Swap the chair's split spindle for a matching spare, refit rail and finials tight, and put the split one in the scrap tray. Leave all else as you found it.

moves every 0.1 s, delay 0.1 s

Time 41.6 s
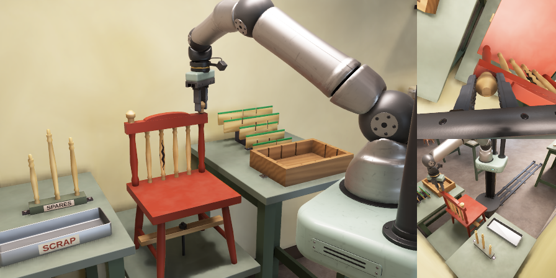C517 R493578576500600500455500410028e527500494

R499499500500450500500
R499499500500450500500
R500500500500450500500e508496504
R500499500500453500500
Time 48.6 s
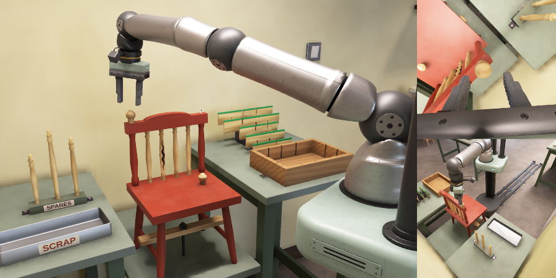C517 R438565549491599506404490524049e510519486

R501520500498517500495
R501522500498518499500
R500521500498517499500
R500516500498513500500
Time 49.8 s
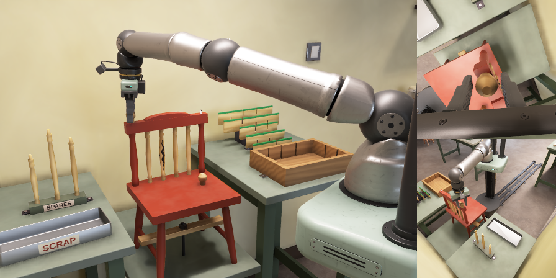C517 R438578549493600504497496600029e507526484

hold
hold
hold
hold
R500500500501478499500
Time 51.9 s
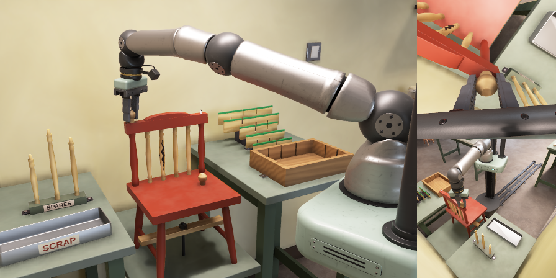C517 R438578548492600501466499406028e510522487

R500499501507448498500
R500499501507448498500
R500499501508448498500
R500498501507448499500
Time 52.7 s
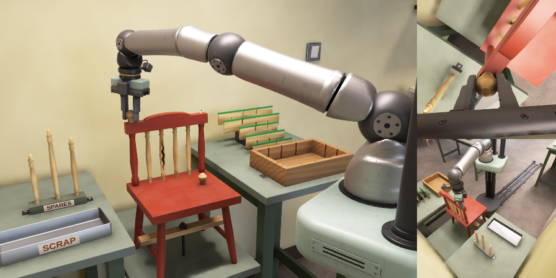C517 R438579549495600503595506469028e511522489

R500498500504450499500
R500498500504463499500
R501498500503476499500
R501498500503482498500
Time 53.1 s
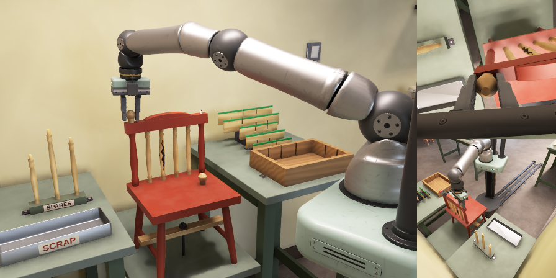C517 R438578549493600503593505538028e512520489

R501498500503483498500
R501499500503483498500
R501499500503484498511e502498503
R501498500503490498500
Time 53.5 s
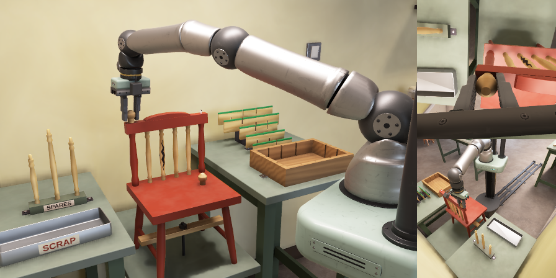C517 R438578549492600503579505561028e513519490

hold
hold
R500501500500503499500
R500501500499521500500
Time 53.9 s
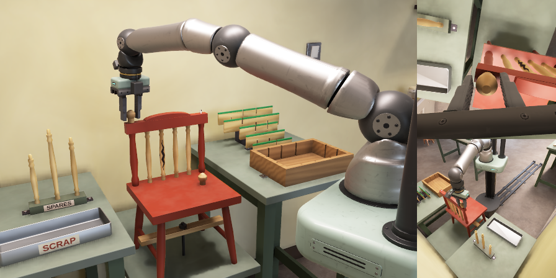C517 R438578549493600504573502568039e514518490

R500501500498542502500
R500500500497552502500
R501499501496554502500
R500501500496554503500
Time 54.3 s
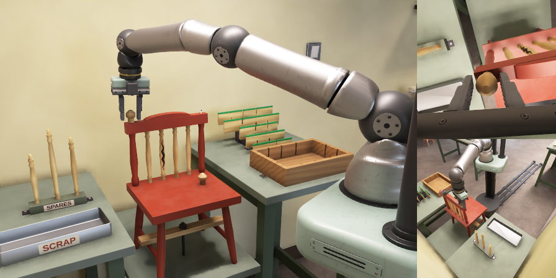C517 R438578549494600505598505522039e513519490

R500500499496554503500
R500499500496554502500
R500500500496554502500
R500500500497554502500
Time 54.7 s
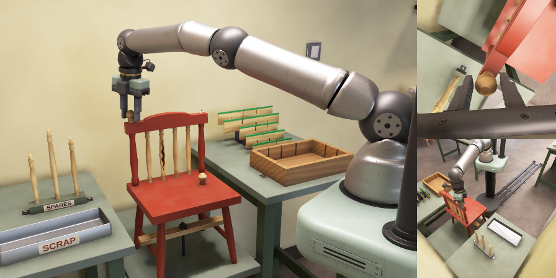C517 R438578549493600504581508442039e512519489

R500500500497555502500
R500501501496555502500
R500501500496554503500
R500500500496554503500
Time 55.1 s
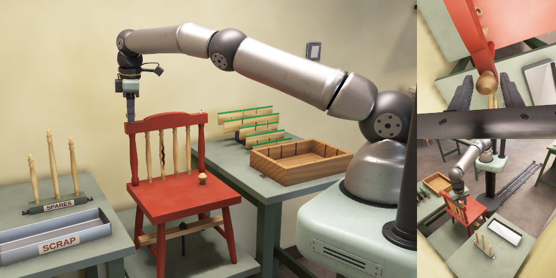C517 R438578549494600505511505401039e511520488

R500499499496554502500
R500500500496554502500e497504495
R500500500497554503500
R500500500497554502500
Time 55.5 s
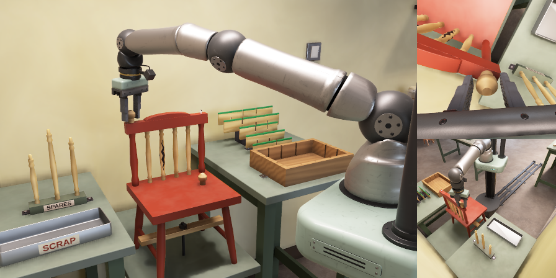C517 R438578549494600504434499425039e510521487

R500500500496554502500
R500501501496554503500
R500500499496554503500
R500499500496554502500
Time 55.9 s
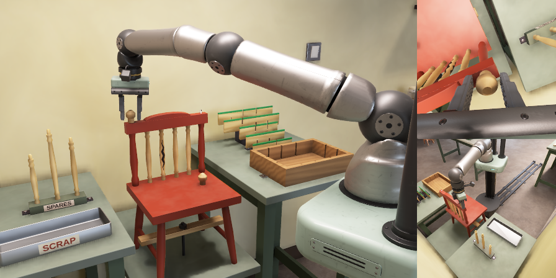C517 R438578549493600504400494498039e510522486

R500500500496554502500
R500500500497554502500
R500500500497554503500e496502495
R500501500497555503500
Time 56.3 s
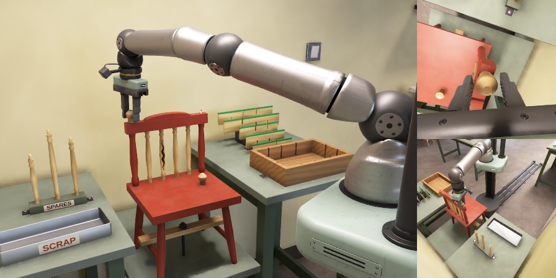C517 R438578549494600504431493572039e509523486

R500500500496555502500
R500500500496554503500
R500501501497551503500
R499499499498533501500
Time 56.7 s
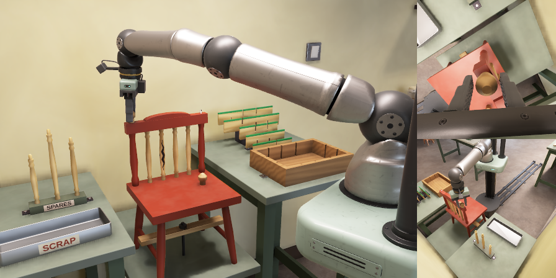C517 R438578549494600504498496600039e508524484

R500500500499512500500
hold
R500499499500500500484
hold
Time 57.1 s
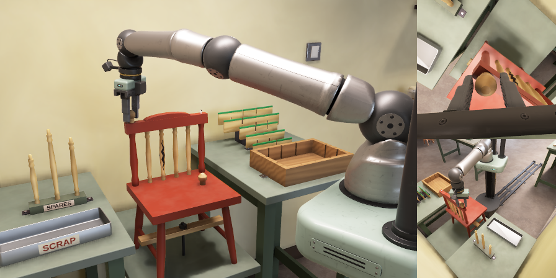C517 R438578549494600504537498593039e508524484

hold
hold
hold
hold
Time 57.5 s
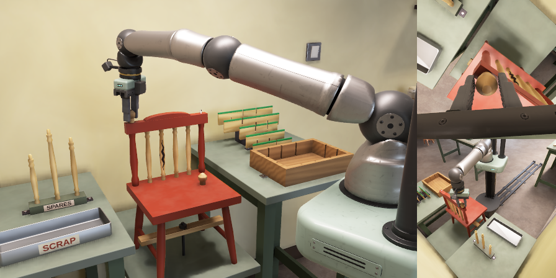C517 R438578549494600504537498593029e508524484

hold
R500500500500500500493
R500500500500500500504
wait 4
R500500500501477499500
R500500500503454498500
R500500500505446498500
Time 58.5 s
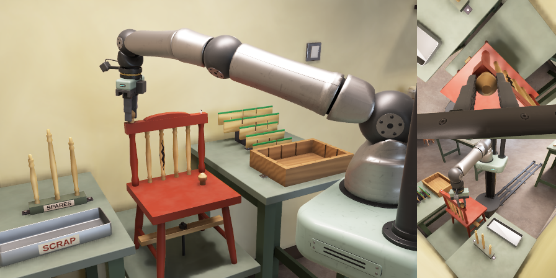C517 R438578549493600503514498599029e508524485

R500500500506446498500e498498497
R500500501506446498500
R500500500506445498500
R500500500506445498500
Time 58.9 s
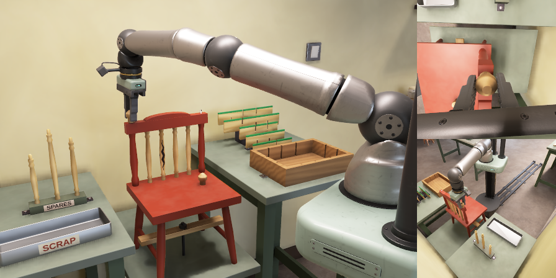C517 R438578549493600503436494577029e509524486

R500500500505446498500
R500500500505446498500
R500500500504446498500e500496496
R500500499504446498500
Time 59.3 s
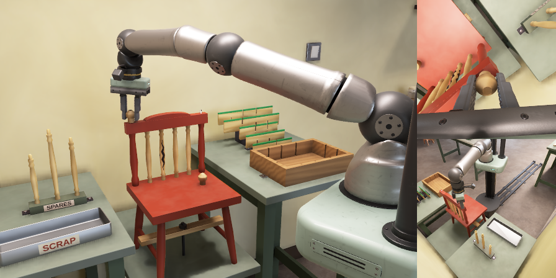C517 R438578549493600504400493504029e510522487

R500500499505445497500
R501500500505445496500
R501500500505446496500
R501499500505446496500
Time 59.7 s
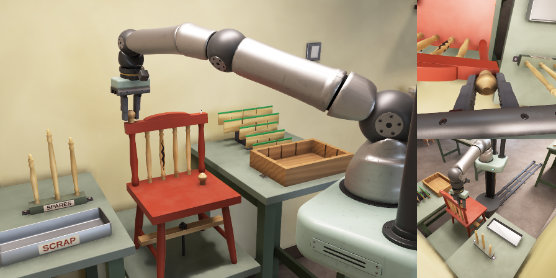C517 R438578549492600503430497429029e510520487

R501499500506446496500
R501499500506445497500
R501499500506445497500e499500497
R501499501507446497500
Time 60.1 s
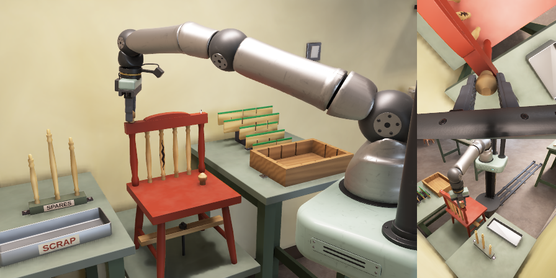C517 R438578548493600502506502400029e512520489

R501499501507446498500
R501499501506446498500
R500499501506446498500
R500498501505445499500
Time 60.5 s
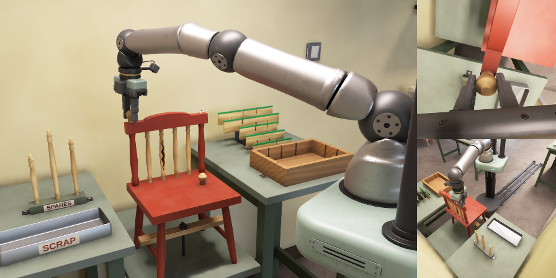C517 R438578548494600503578506437029e512521490

R500498500505445499500
R500498501505446499500
R500498501505446498500
R501498501505446498500
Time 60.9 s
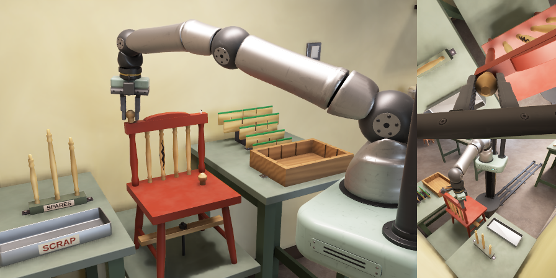C517 R438578548493600504599506516029e513519490

R501498500504449497511
R501498500503469497500
R500500500502490498500
hold
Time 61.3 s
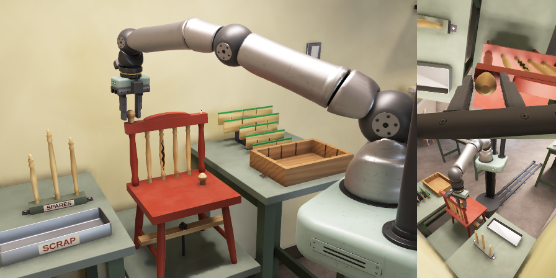C517 R438577549493600504573502568040e514518492

R500501500500504500500
R501500500498523501500
R500500500497543502500e496502495
R500500501497552502500
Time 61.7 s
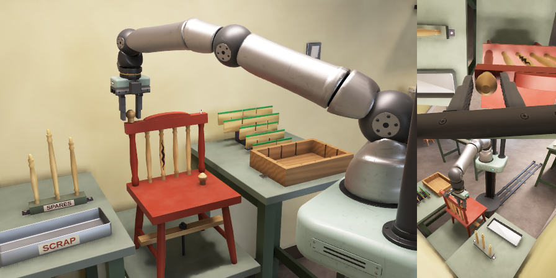C517 R438578549493600504587504549040e514518491

R500500500497554502500
R500500500496555503500
R500500500496555503500
R500499500496554502500
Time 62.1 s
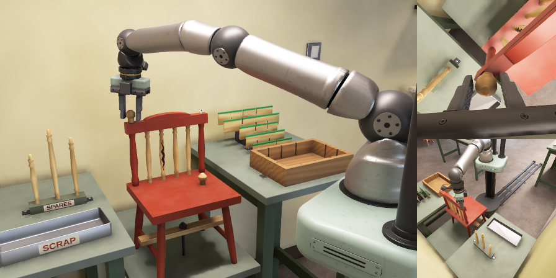C517 R438578549493600504594508468040e513519489

R500500500496554502500
R500501500497554502500
R500500500497554502500
R500500500496554503500e496503496
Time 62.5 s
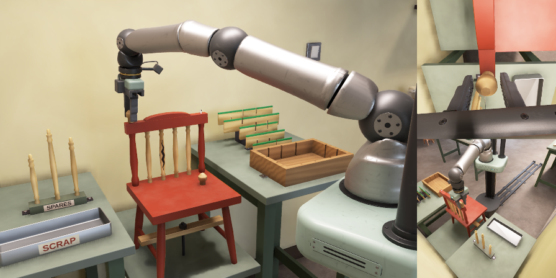C517 R438578549494600505540507408040e512519488

R500500500496554503500
R500500499496554502500
R500500500496554502500
R500500501496554502500
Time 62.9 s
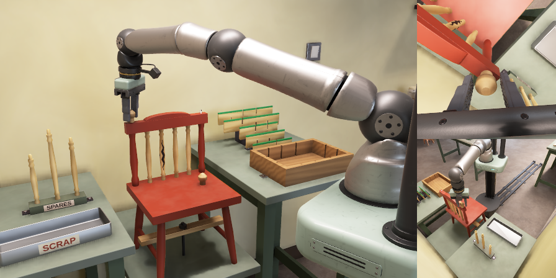C517 R438578549494600504459501409040e511520487

R500500500496554502500
R501500500496554503500
R500500500497554503500
R500500500497554502500
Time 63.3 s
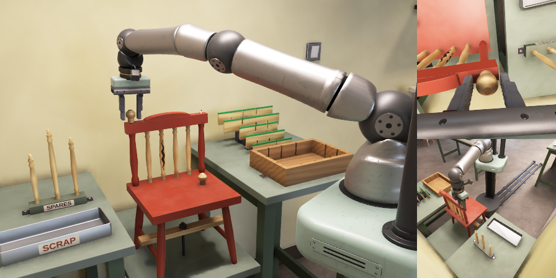C517 R438578549493600504405495469040e510521486

R500501500496554502500
R500500500496555503500e496504497
R500500499496555503500
R499500499496554502500
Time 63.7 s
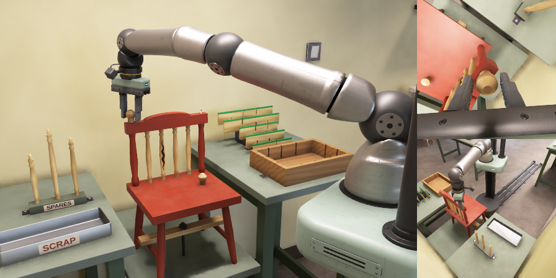C517 R438578549493600504409492541040e509522485

R500499501496554502500
R500500501497554502500
R500501499497554502500
R500501500497554503500
